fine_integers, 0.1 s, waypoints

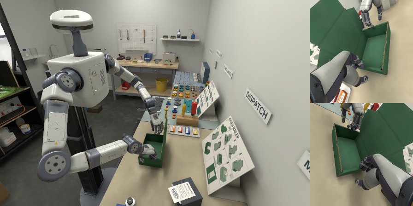R 439 -145 85, 1 1 -100, 66 75 2, 38, tips 15 21 124, 21 76 126, 3 72 126, -13 73 122, -27 75 109. L 444 115 88, 1 -1 -100, -64 77 -2, 32, tips 15 -21 125, 21 -60 122, 8 -78 125, -12 -73 121, -28 -75 109. Base. Camera 592 -765 812, -15 87 -47, 98 17 1
43921,-14457,8534,11020,29329,295,3800,1472,2133,12426,2124,7633,12573,348,7233,12586,-1267,7308,12172,-2721,7526,10946,44395,11530,8803,-10617,29497,-222,3237,1473,-2124,12480,2073,-5956,12228,784,-7766,12495,-1226,-7260,12123,-2767,-7517,10944,0,0,0

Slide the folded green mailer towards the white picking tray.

44791,-14576,7902,11193,29361,76,4240,1478,2088,12393,2024,6733,12473,293,9117,12865,-1267,7234,12139,-2729,7540,10947,45096,11754,7886,-10541,29600,31,3894,1483,-2132,12482,1873,-4956,11828,1124,-10484,12656,-1223,-7190,12117,-2762,-7533,10944,-6,6,0
